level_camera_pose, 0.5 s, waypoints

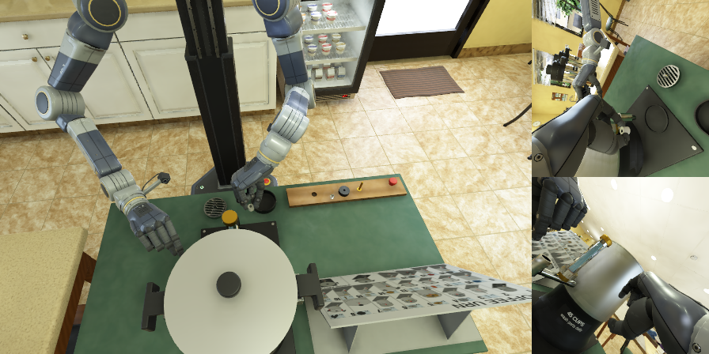R -218 621 240, 47 61 -64, 53 -77 -35, 27, tips 15 18 124, 15 76 125, 6 43 74, -10 40 66, -22 39 60. L -51 631 370, 8 89 -45, 99 -1 15, 3, tips 15 -34 124, 16 -59 126, 6 -44 66, -10 -41 59, -22 -40 53. Base. Camera 807, -1 81 59, 100 2 0
R445655310547561436553423465027t500500500i500500500m500500500r500500500l500500500 L487658342508589455599499515003t500500500i500500500m500500500r500500500l500500500 B500500500

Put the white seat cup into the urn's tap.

Rm500500499l500501499 L477655335509589455598500519000t501494498i501506498r500500501l500501501
